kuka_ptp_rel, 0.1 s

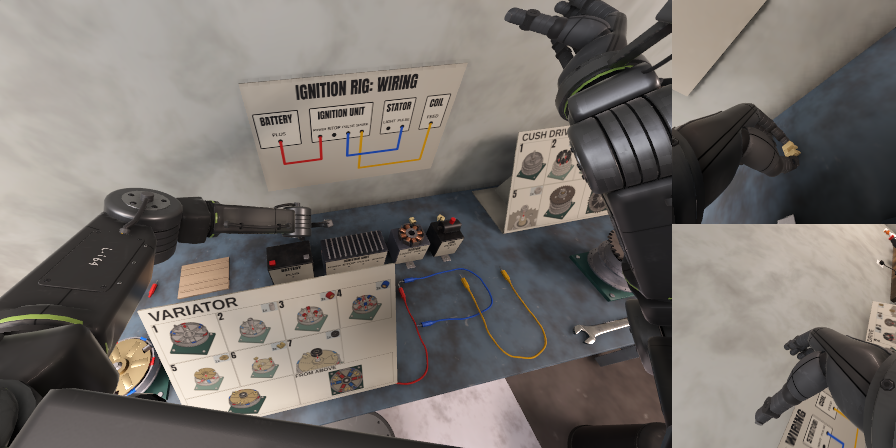R joints 50 41 -24 135 5 -74 139, 541 -183 587, 77 61 17, 61 -79 4, 81, tips 13 -10 103, 18 89 104, 3 90 105, -11 90 102, -24 88 86. L joints 70 27 -111 75 34 -59 105, 593 176 19, 1 0 -100, -90 -44 0, 9, tips 12 -23 105, 13 -53 106, 5 -37 63, -9 -33 55, -18 -33 50. Torso joints 860. Base. Camera 130 9 673, 62 8 -78, 12 -99 0

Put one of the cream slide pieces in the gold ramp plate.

L: GRIP(0.0)
L: SET_thumb({thumb_x 1.0, thumb_y -5.2, thumb_z -0.8})
L: SET_index({index_x 1.1, index_y 4.9, index_z -1.6})
L: SET_little({little_x -0.2, little_y -0.1, little_z -1.2})
